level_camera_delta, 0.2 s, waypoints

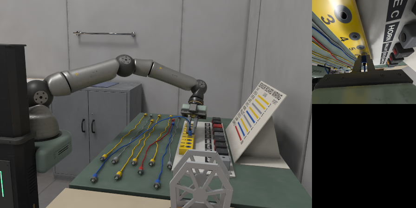R 160 355 1136, -21 77 -60, 95 0 -33, 14. Base. Camera 413, 1 21 98, 100 -3 0

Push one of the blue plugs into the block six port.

R499500500500500500511
